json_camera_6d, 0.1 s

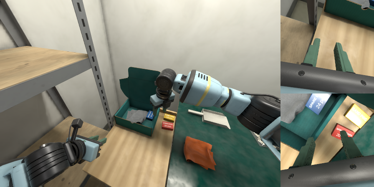R 105 99 553, 0 75 66, 90 -29 34, 52. L -176 201 445, 21 16 96, 96 17 -24, 30. Base. Head -8 36. Camera 525, 0 -81 -59
{"right": {"position": [0.105, 0.099, 0.553], "rotation": [-0.446, -0.592, 0.671, 0.895, -0.293, 0.336], "gripper": 0.052}, "left": {"position": [-0.176, 0.201, 0.445], "rotation": [0.200, -0.972, 0.120, 0.957, 0.168, -0.237], "gripper": 0.030}, "base": [0.000, 0.000, 0.000], "head": [-0.137, 0.630]}

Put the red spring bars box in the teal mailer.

{"right": {"position": [0.118, 0.102, 0.550], "rotation": [-0.573, -0.526, 0.629, 0.820, -0.363, 0.442], "gripper": 0.052}, "left": {"position": [-0.176, 0.201, 0.445], "rotation": [0.200, -0.972, 0.120, 0.957, 0.168, -0.237], "gripper": 0.030}, "base": [0.000, 0.000, 0.000], "head": [-0.137, 0.630]}
